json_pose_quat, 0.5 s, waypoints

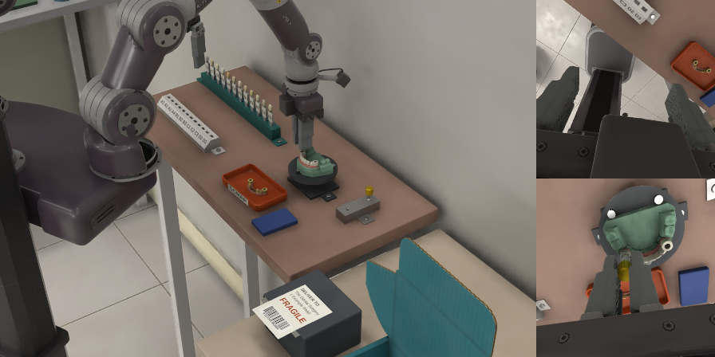R 439 -343 105, 0 0 -100, -55 -83 0, 14. L 410 -62 254, 0 0 -100, 0 -100 0, 94. Base. Camera -865 -1059 1061, 69 43 -58, 50 -86 -4
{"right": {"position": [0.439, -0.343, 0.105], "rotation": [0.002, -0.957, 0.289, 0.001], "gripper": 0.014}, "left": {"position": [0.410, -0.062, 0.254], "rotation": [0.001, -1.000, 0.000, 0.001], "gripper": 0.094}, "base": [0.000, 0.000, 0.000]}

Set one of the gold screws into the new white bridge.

{"right": {"position": [0.440, -0.342, 0.101], "rotation": [0.002, -0.957, 0.290, 0.003], "gripper": 0.000}, "left": {"position": [0.409, -0.062, 0.254]}}
